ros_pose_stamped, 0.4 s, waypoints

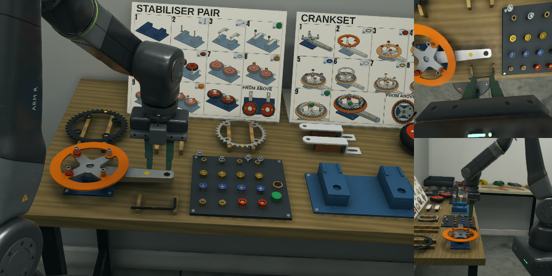R 375 -250 101, 0 1 -100, -11 -99 -1, 28. Base. Camera -441 -231 737, 81 -11 -57, -10 -99 5
pose: {position: {x: 0.3754, y: -0.2495, z: 0.1006}, orientation: {x: -0.998, y: 0.057, z: -0.002, w: 0.005}}
gripper: {position: 0.0281}
base: {forward: 0.0000, left: 0.0000, turn_left: 0.000}

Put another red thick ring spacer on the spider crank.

pose: {position: {x: 0.3471, y: -0.4083, z: 0.0741}, orientation: {x: -0.998, y: 0.057, z: -0.001, w: 0.001}}
base: {forward: 0.0001, left: 0.0002, turn_left: 0.000}
